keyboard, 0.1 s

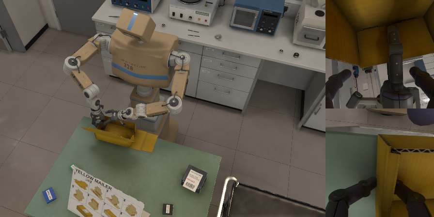R -394 1621 1076, 5 98 -19, 96 -10 -26, 2, tips 0 -10 144, 0 9 145. L -372 1549 1108, -84 49 21, -32 -16 -93, 98, tips 0 59 146, 0 -56 147. Base. Camera 2506, 1 79 61, 100 -1 0

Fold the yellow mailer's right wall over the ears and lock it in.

R> x2 L> a1 f4
